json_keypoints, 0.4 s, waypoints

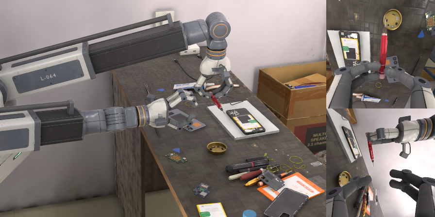R 618 333 145, 83 55 0, 11 -17 98, 35, tips 0 -26 130, 12 26 131, -12 25 131. L 642 462 128, -3 11 -99, -81 -58 -4, 6, tips 0 15 130, 12 -8 131, -12 -9 130. Camera 944 -1046 875, -26 85 -46, 95 30 1
{"right": {"points": [517.9, 267.1, 144.6, 615.0, 337.8, 118.1, 621.0, 328.6, 171.6], "thumb": [0.0, -26.4, 130.0], "index": [11.5, 25.6, 131.0], "middle": [-11.5, 25.0, 131.1]}, "left": {"points": [645.9, 448.6, 246.7, 631.3, 454.3, 127.0, 652.7, 469.7, 128.0], "thumb": [0.0, 14.8, 129.6], "index": [11.5, -8.2, 130.7], "middle": [-11.5, -9.3, 130.5]}}

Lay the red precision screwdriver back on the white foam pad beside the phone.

{"right": {"points": [517.9, 267.1, 144.6, 615.1, 337.9, 117.9, 621.1, 328.6, 171.7], "thumb": [0.0, -26.7, 130.0], "index": [11.5, 25.7, 130.9], "middle": [-11.5, 25.1, 131.0]}, "left": {"points": [639.2, 525.3, 190.6, 637.5, 528.5, 70.2, 652.4, 541.8, 72.0], "thumb": [0.0, 10.0, 126.9], "index": [11.5, -4.7, 128.6], "middle": [-11.5, -4.3, 127.5]}}
